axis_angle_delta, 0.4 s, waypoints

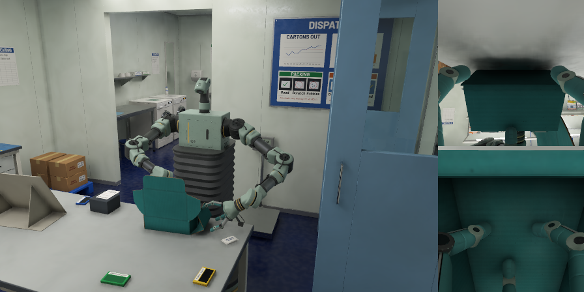R 512 -15 818, 0 1 -100, -91 40 0, 59, tips 0 -36 147, 32 19 147, -35 16 147. L 470 217 856, 9 -83 -55, 83 37 -42, 112, tips 0 63 147, 55 -32 147, -57 -33 146. Base. Camera 1833 710 1619, -91 -31 -26, -32 95 1

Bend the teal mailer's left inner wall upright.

right position: -0.2 -0.2 -1.0; rotation: -0.84 0.33 -0.44 0.7; gripper: 6.7; thumb: 0.0 0.0 -0.1; index: 0.5 0.1 0.2; middle: -0.6 0.3 0.2
left position: -0.5 4.4 5.3; rotation: 0.99 0.16 0.06 22.6; gripper: 11.0; thumb: 0.0 -0.1 0.0; index: -0.2 0.1 0.0; middle: 0.1 0.0 0.0
base: 0.0 0.0 0.0
